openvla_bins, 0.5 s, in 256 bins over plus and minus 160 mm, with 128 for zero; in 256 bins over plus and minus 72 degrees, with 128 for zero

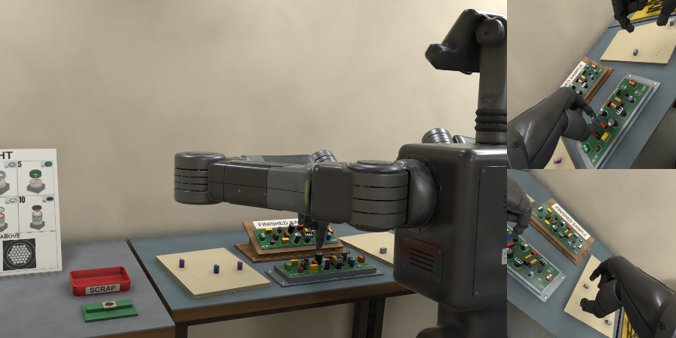R 355 121 1404, -6 98 19, -53 -20 82, 24, tips 15 19 124, 15 74 125, 6 43 74, -10 40 66, -21 39 59. L 157 174 1326, -6 98 21, 1 21 -98, 1, tips 15 -35 124, 16 -57 126, 6 -45 63, -10 -43 56, -22 -42 51. Camera 1301, 6 -98 -19

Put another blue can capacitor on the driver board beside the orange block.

195 123 149 128 121 126 65 128 128 128 128 128 128 128 128 128 128 128 128 128 128 128 203 137 150 131 93 121 0 128 128 128 128 128 128 128 128 128 128 128 128 128 128 128
